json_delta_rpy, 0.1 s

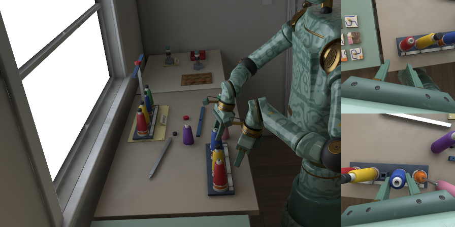R 439 -12 124, 34 9 -94, 27 -96 0, 39. L 369 246 174, 32 -11 -94, -34 -94 0, 44. Base. Camera 453 1366 936, 11 -89 -45, -99 -6 -11

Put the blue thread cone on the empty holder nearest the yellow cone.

{"right": {"position": {"x": -0.5, "y": -0.2, "z": -5.7}, "grip": 0.32}}
